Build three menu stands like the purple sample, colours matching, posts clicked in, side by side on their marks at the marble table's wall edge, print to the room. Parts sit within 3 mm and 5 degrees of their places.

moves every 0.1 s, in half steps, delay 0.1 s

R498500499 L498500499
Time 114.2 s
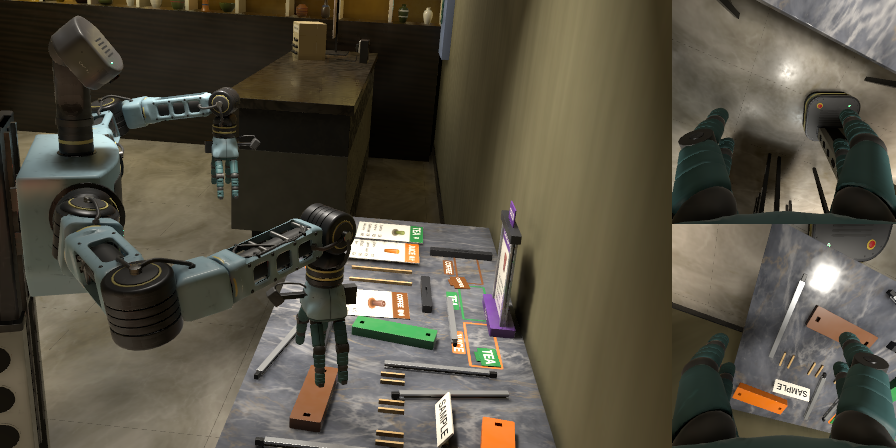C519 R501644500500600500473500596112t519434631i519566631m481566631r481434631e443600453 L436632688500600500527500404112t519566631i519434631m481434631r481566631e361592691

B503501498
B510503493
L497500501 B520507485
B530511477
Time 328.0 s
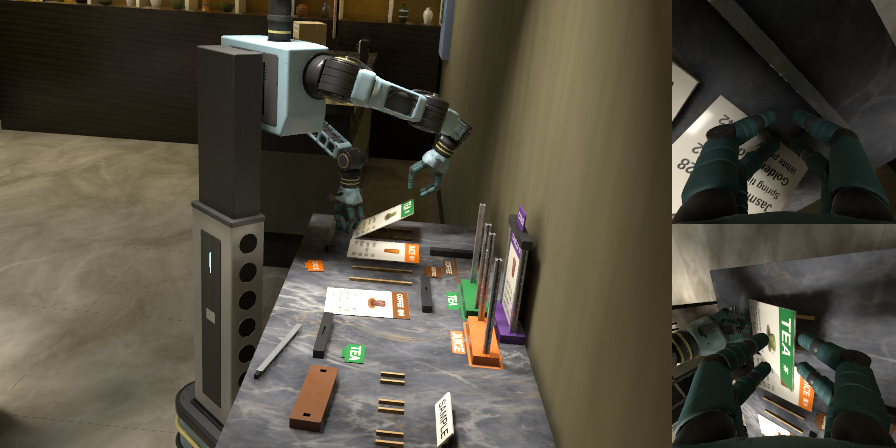C519 R576656781452587505587548490030t518477631i519522631m481522631r481477631e566584716 L522688779501600500439500579014t518515631i519485631m481488630r481515631e469599824

R502542497
R495532497 Lm500489503
R489522499
R485518498 Lm500488503
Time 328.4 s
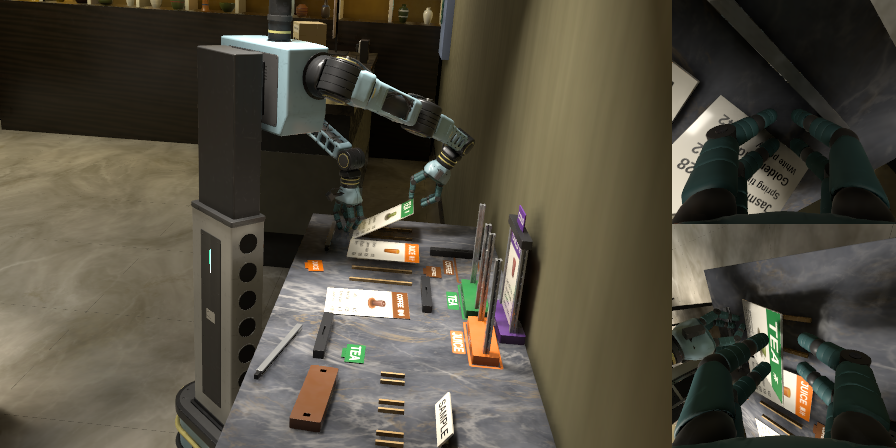C519 R576663781449586506585551490030t518477631i519522631m481522631r481477631e563587719 L522688779501600500439500579014t518515631i519485631m481487630r481515631e469599824

R479516500
R474516501 Lm500488504
R469516501 Lm500487504
R468516500
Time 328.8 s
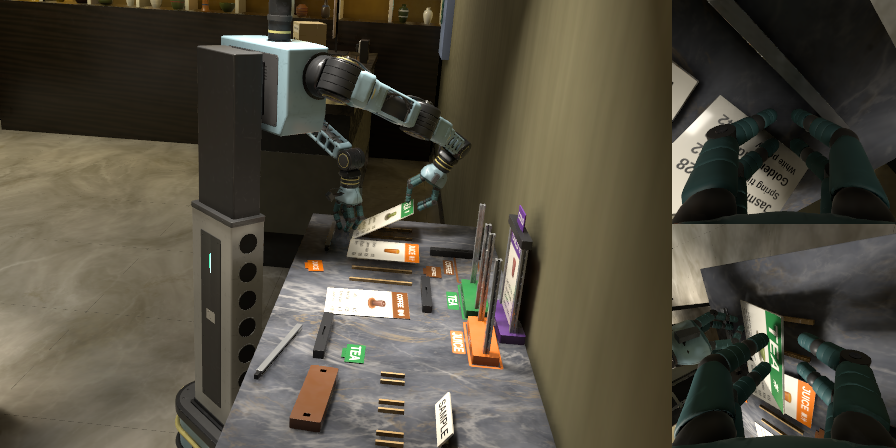C519 R573666781450586506586551490030t518477631i519522631m481522631r481477631e563588718 L522688779501600500439500579014t518515631i519485631m481487630r481515631e469599824

R474512501 Lm500486504
R484506500
hold
Rt500505500i500496500m500496500r500505500 Lm500485504
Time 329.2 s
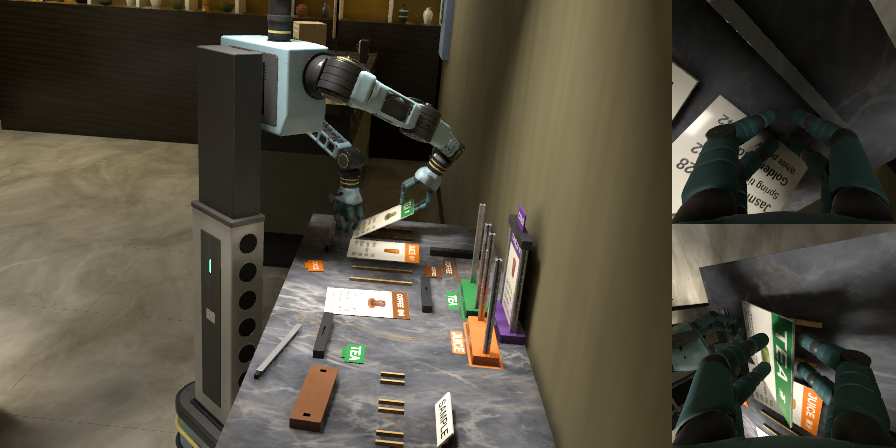C519 R570668781450586506586551490030t518477631i519522631m481522631r481477631e563589717 L522688779501600500439500579014t518515631i519485631m481487631r481515631e469599824

hold
Ri500496500m500496500r500506500
Rt500505500i500496500m500496500r500506500
Rt500505500i500496500m500496500r500506500 Lm500484504
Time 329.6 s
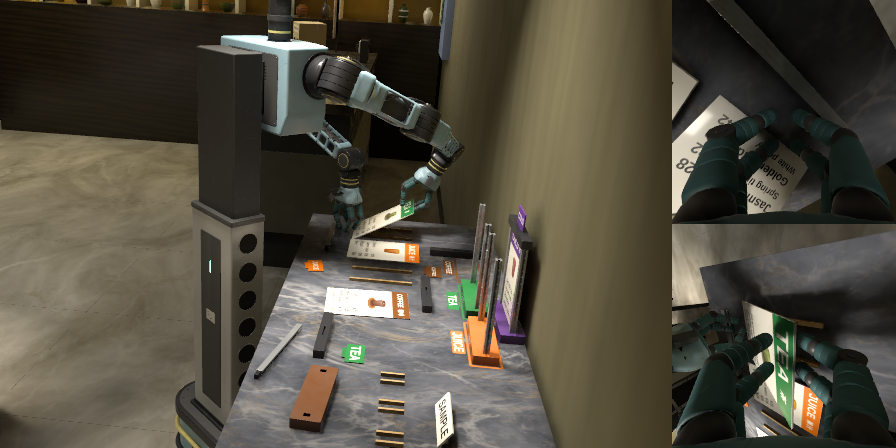C519 R570668781450586506586551490021t518481631i519519631m481519631r481482631e563589717 L522688779501600500439500579014t518515631i519485631m481487631r481515631e469599824

Ri500496500m500496500r500506500
Rt500505500i500496500m500496500r500506500
Rt500505500i500496500m500496500r500506500 Lm500483504
Rt500505500i500496500m500496500r500506500
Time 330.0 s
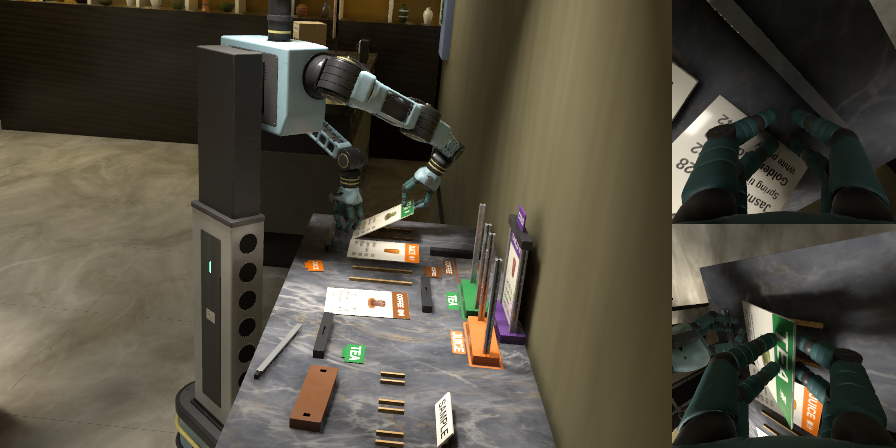C519 R570668781450586506586551490011t518487631i519514631m481514631r481489631e563589717 L521688779501600500439500579014t518515631i519485631m481486631r481515631e469599824

Rt500505500i500496500m500496500r500506499
Rt500505500i500496500m500496500r500501499 Lm500483504
Rt500505500i500501500m500501500 Lm500482504
Rt500503498i500495498m500495498r500507497
Rt500506496i500488495m500488495r500513494
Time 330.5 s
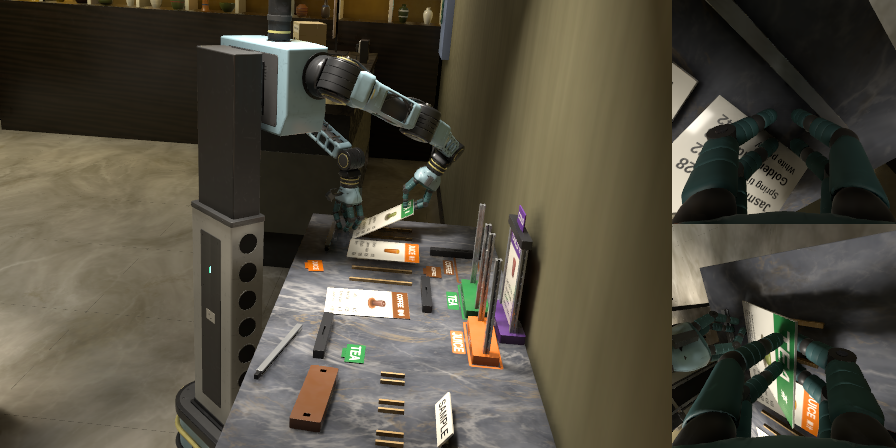C519 R570668781450586506586551490003t518493632i519512631m481512631r481492631e563589717 L521688779501600500439500579014t518515631i519485631m481486631r481515631e469599824

Rt500509495i500482492m500482492r500517492
Ri500484493m500484493 Lm500482504
hold
Ri500486493 Lm500481504
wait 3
R501500498
R504500497
hold
R504500497 Lm500480504
hold
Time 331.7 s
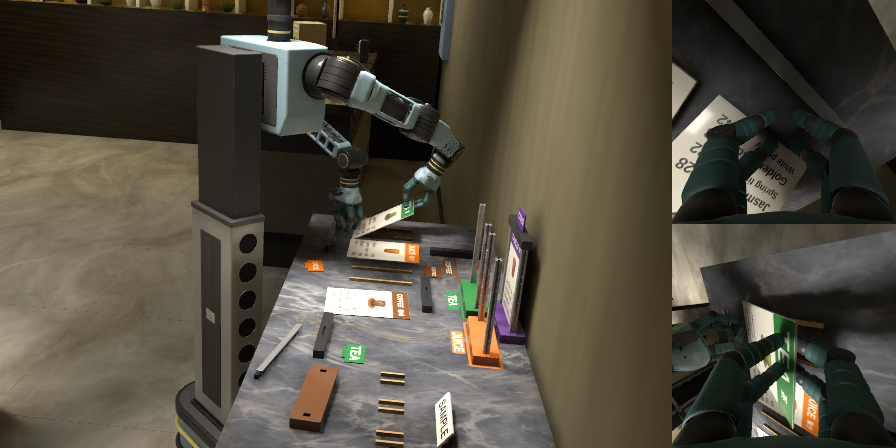C519 R570668781449586506585551490000t518494630i519510631m481510631r481494630e563589717 L521688780501600500439500579014t518515631i519485631m481485631r481515631e469599824

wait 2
L502492497m500480505
R503496499500500496500 L497478496
R496482500500500484500 L485470498
R486464501496500470500 L467468502m500486502
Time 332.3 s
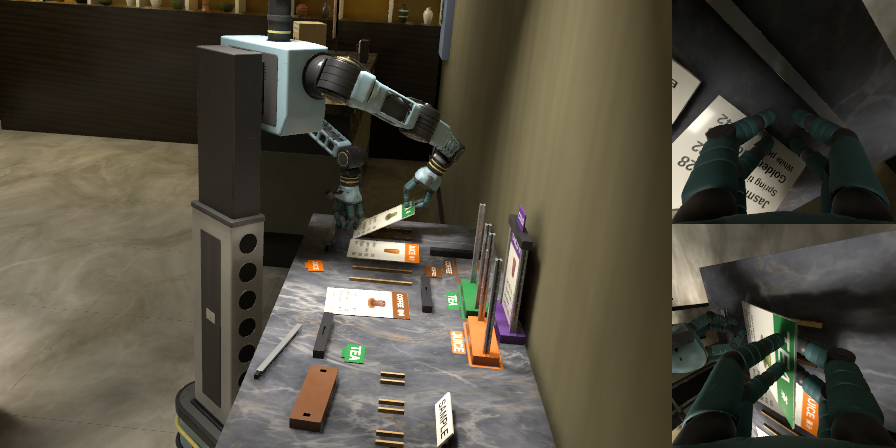C519 R570667781451587505586549490000t518494630i519510631m481510631r481494630e564589716 L521685779501600500439500579014t518515631i519485631m481473635r481515631e469598825

R478450499496500459500 L451468505m500499500
R472442500494500453500 L443470507m500513497
R470442499495498451500 L441470506m500516496e470480533
R471442502495498451500 L443472507m500513496
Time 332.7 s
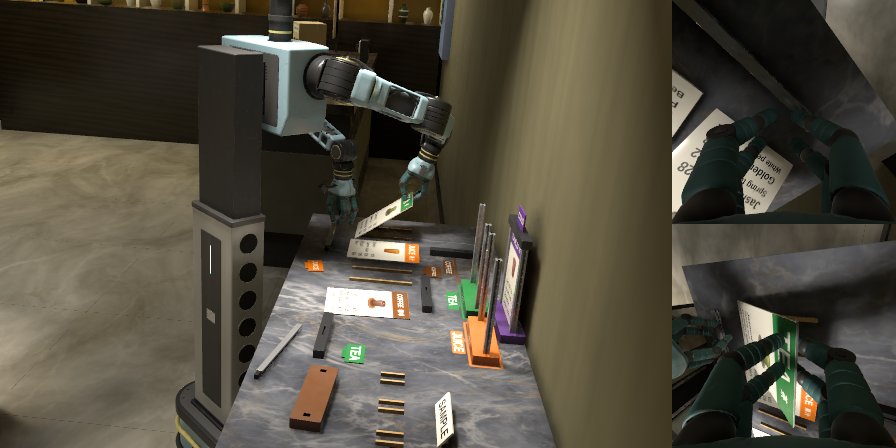C519 R567660782472596503595529489000t518494630i519510631m481510631r481494630e570581709 L513681780501600500439500579014t518515631i519485631m481477634r481515631e464596831

R474444501496498450500 L444470505
R476442502495500451500 L446472506m500504499
R481438501497500464500 L460480503
R485432498
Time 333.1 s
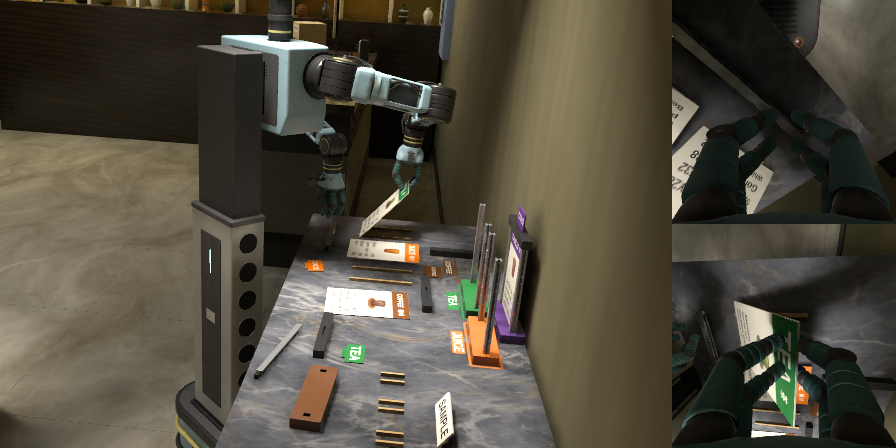C519 R564651782495600500599505489001t518494630i519511631m481511631r481494630e572573709 L505676781501600500439500579014t518515631i519485631m481484631r481515631e459593835

R491428500499500490500t500507497i500484492m500484491r500515493
R494426499
R494426499
R494428499i500487494m500487494
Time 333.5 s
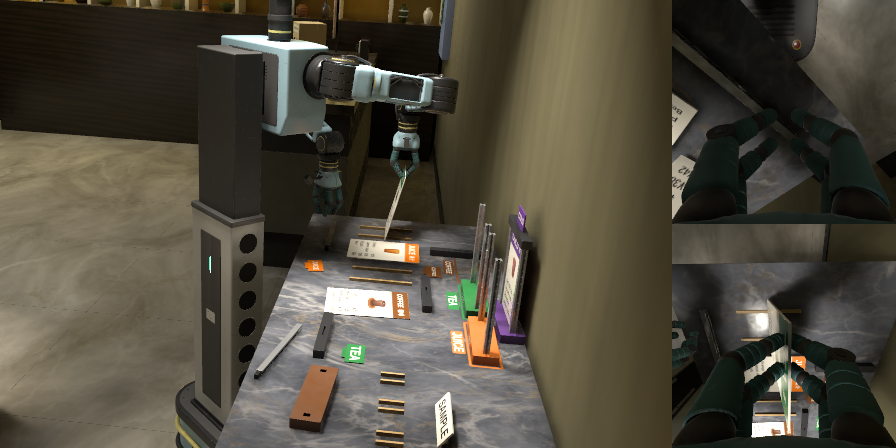C519 R563640782500600500599500489000t518493630i519507629m481508629r481494631e573568708 L504676781500600500439500579014t518515631i519485631m481485631r481515631e458593836

R494446499
Rt500508496i500490496m500489495r500516492
hold
hold
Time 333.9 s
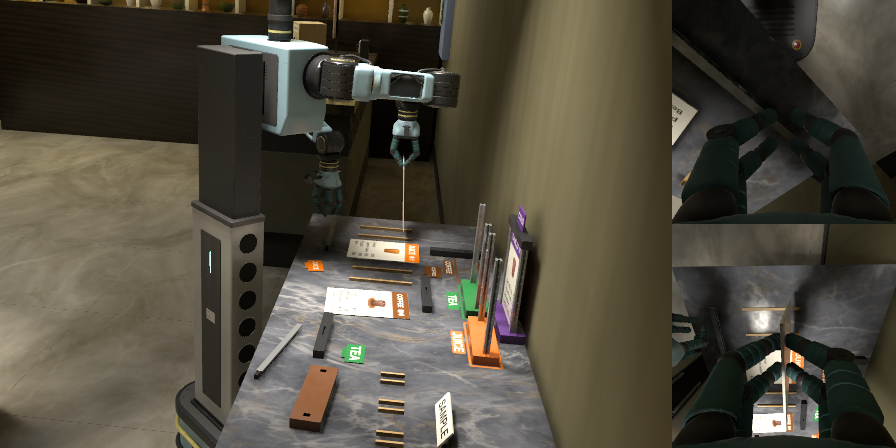C519 R563633782500600500599500489000t518493630i519507629m481508629r481494631e574565707 L504676781500600500439500579014t518515631i519485631m481485631r481515631e458593836

hold
hold
hold
R497498498
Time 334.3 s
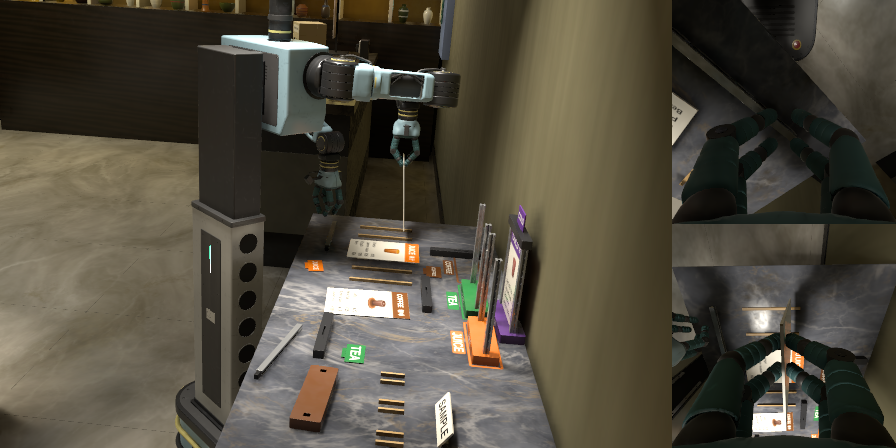C519 R563633782500600500599500489000t518493630i519507629m481508629r481494631e573565707 L504676781500600500439500579014t518515631i519485631m481485631r481515631e458593836

R496498500
hold
hold
Rm500489495r500517491
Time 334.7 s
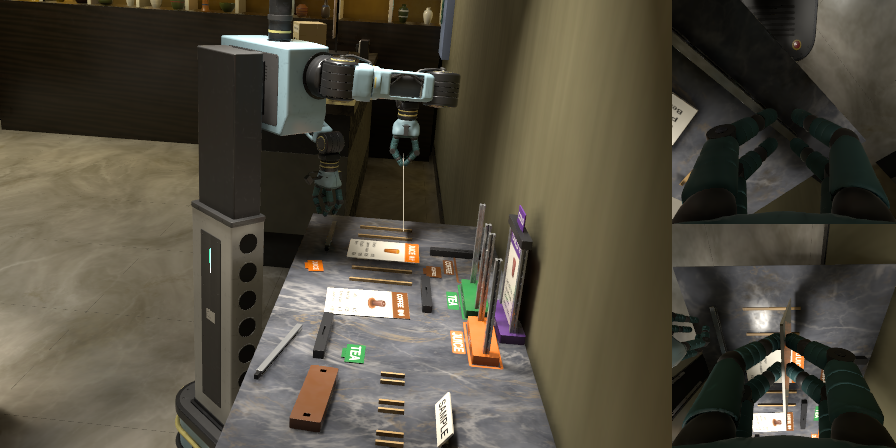C519 R562633782500600500599500489000t518493630i519507629m481508629r481494631e573565708 L504676781500600500439500579014t518515631i519485631m481485631r481515631e458593836

hold
hold
B499500497
B496502490
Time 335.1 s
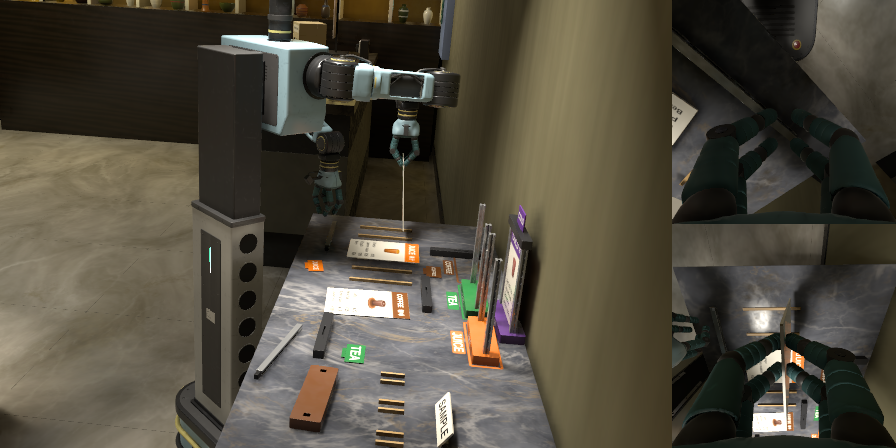C519 R562633782500600500599500488000t518493630i519508629m481508629r481494631e573565707 L504676781500600500439500580014t518515631i519485631m481485631r481515631e458593836

B491504479
B487506466
B483508455
B479510445
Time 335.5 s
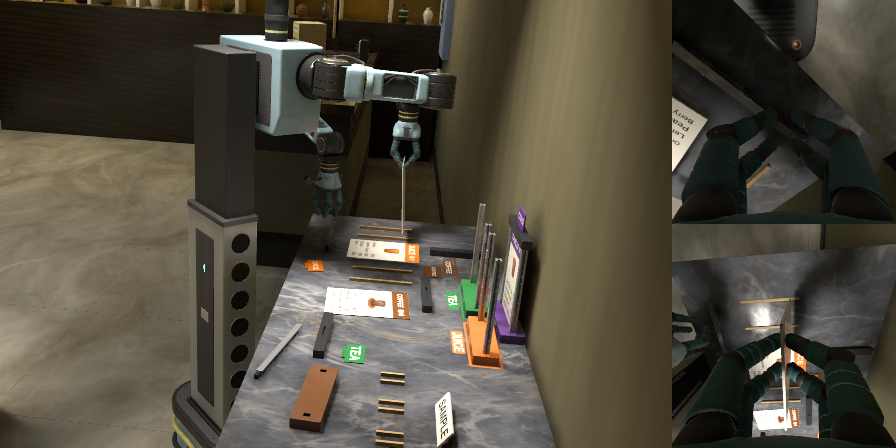C519 R562633771500600500598500480000t518493630i519508629m481508629r481494631e566565696 L504676776500600500447500585014t518515631i519485631m481485631r481515631e463593834

B475512437
B473513430
B471515424
B470516420
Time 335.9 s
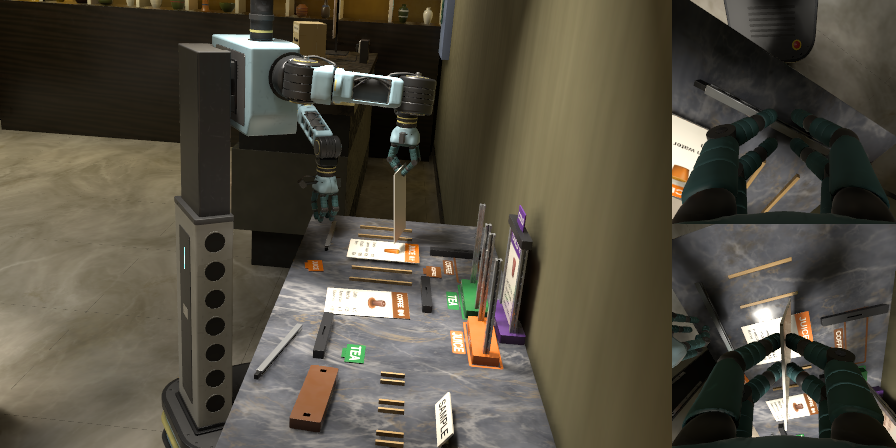C519 R557633747500600500592500461000t518493630i519508629m481508629r481494631e547565673 L501676763500600500464500593014t518515631i519485631m481485631r481515631e472593828

Ri500491496r500517490 B468516417
B468516417
B469516418
B471515422
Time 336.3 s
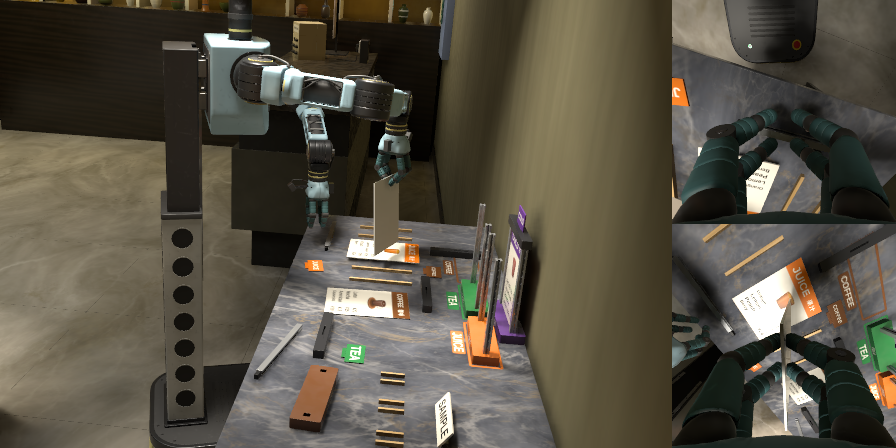C519 R545633720500600500580500440000t518493630i519508629m481508629r481495630e517565650 L494676748500600500487500599014t518515631i519485631m481485631r481515631e482593819

B472514427
R499500502 B474513433
B477511440
B481509450
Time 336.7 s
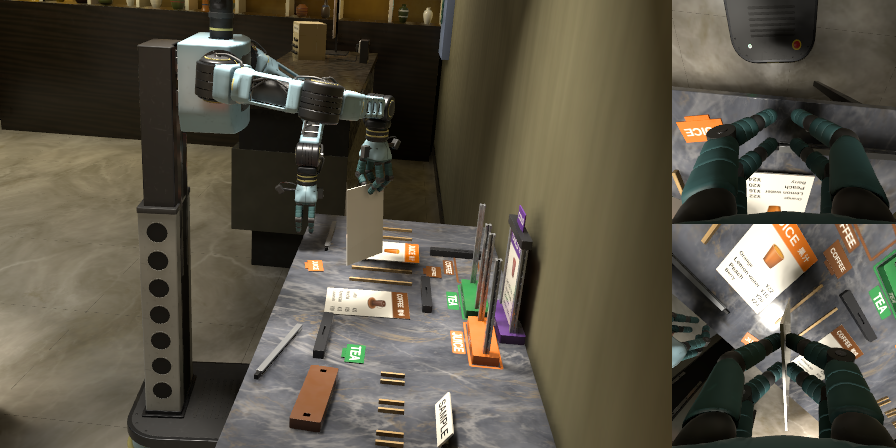C519 R530633701500600500567500426000t518493630i519508629m481508629r481495630e490565637 L486676738500600500507500600014t518515631i519485631m481485631r481515631e488593810

B485507461
B489505472
B493503483
B499501493
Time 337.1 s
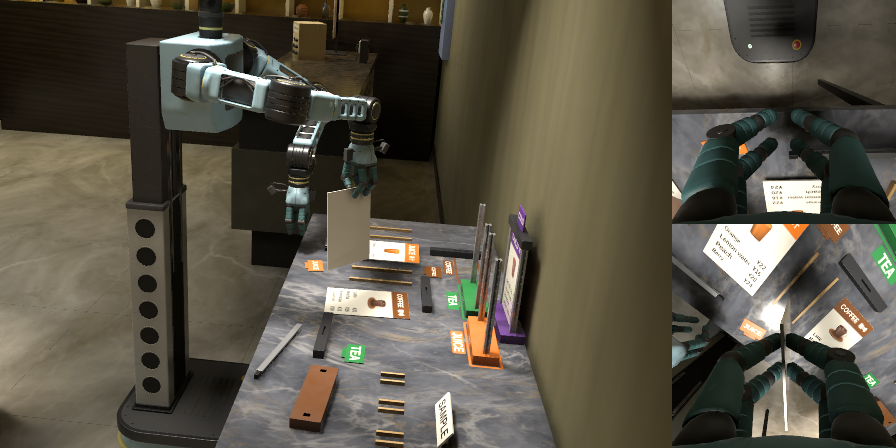C519 R523633693500600500560500420000t518493630i519508629m481508629r481495630e476565634 L482676734500600500516500599014t518515631i519485631m481485631r481515631e490593805

Rt500509496i500491497m500489496r500518490 B508500499
B518500501
B529500501
B538500500
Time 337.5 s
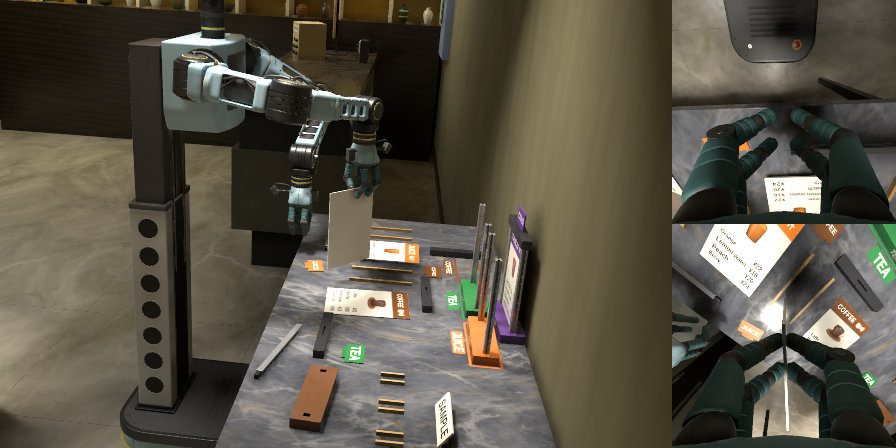C519 R528633692500600500560500420000t518494630i519508630m481509630r481495630e483565633 L488676734500600500516500599014t518515631i519485631m481485631r481515631e496593804

B545500500
B550500499
B552500500
B552500500
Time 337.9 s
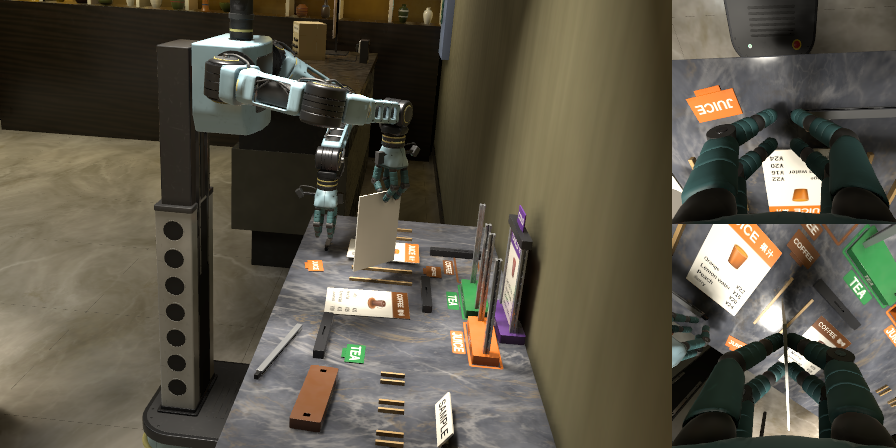C519 R549633689500600500560500420000t518494630i519508630m481509630r481495630e502565630 L509676731500600500516500599014t518515631i519485631m481485631r481515631e516593802

B549500500
B545500499
B538500500
B529500500
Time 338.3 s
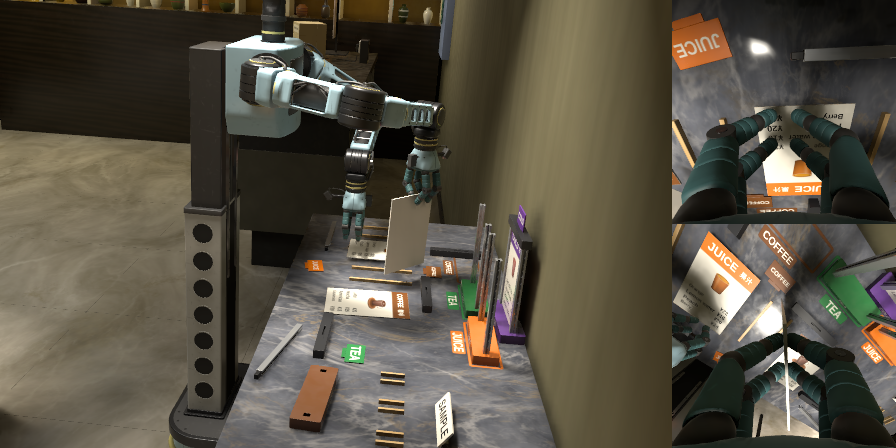C519 R568633687499600500560500420000t518494630i519508630m481509630r481495630e521565628 L527676729500600500516500599014t518515631i519485631m481485631r481515631e535593799

B518500500
B508500500
hold
hold
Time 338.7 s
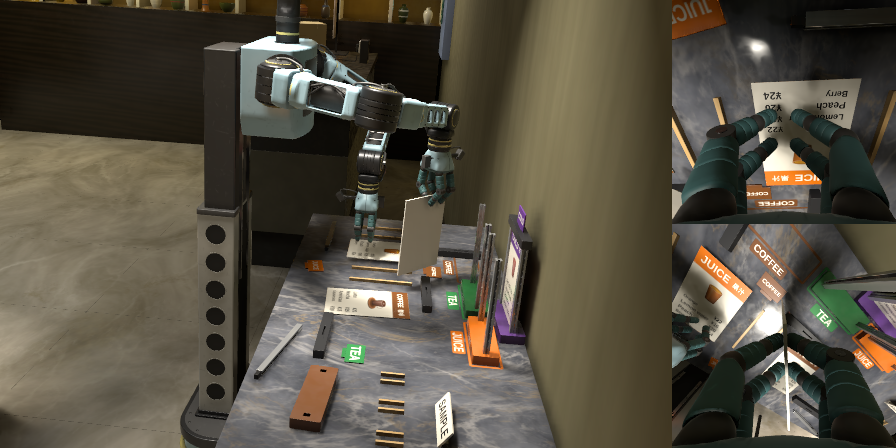C519 R572633687500600500560500420000t518494630i519508630m481509630r481495630e526565627 L532676728500600500516500599014t518515631i519485631m481485631r481515631e540593799

hold
hold
hold
hold
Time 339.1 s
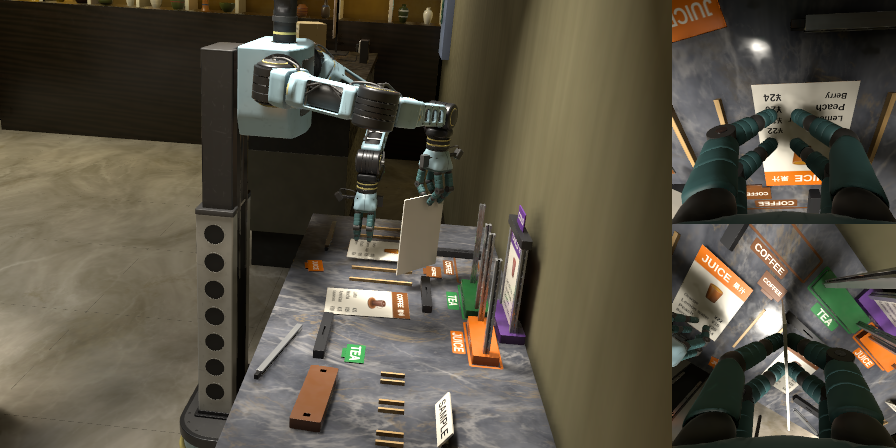C519 R572633687500600500560500420000t518494630i519508630m481509630r481495630e526565627 L532676728500600500516500599014t518515631i519485631m481485631r481515631e539593799

hold
hold
R499484497499492502500
R505468496499482502500
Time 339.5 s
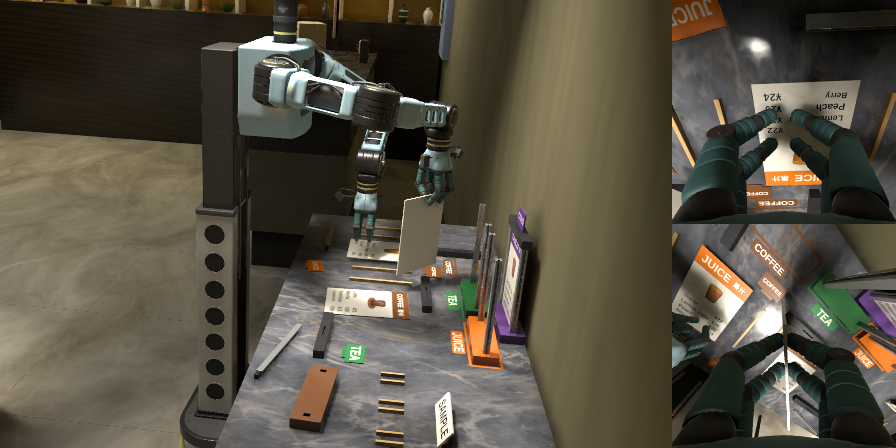C519 R572633686500600500561500420000t518494630i519508630m481509630r481495630e526565627 L532676728500600500516500599014t518515631i519485631m481485631r481515631e539593799

R509440492498470503500
R514418487497462505500
R520396481496458507500
R524384477496456507500
